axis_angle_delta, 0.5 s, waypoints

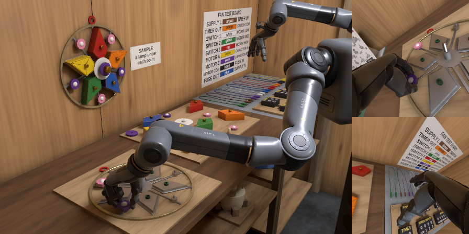R 604 54 283, 0 0 -100, 100 0 0, 96, tips 17 -13 122, 29 106 123, 6 107 125, -18 107 121. L 4 794 36, 0 -1 -100, -61 -79 0, 28, tips 17 -24 124, 25 -67 124, 6 -69 123, -14 -43 57. Base. Camera -774 894 586, 89 -28 -36, -30 -95 0

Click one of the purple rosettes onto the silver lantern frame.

right position: 0.0 -0.1 0.0; rotation: 0.71 -0.56 0.43 0.1
left position: 0.0 -0.1 0.3; rotation: 0.86 0.50 0.04 0.5; gripper: 4.0; thumb: 0.0 0.8 0.0; index: 0.1 -0.8 0.0; middle: 0.0 -0.7 0.0; ring: 0.0 0.1 0.1
base: 0.0 0.0 0.0
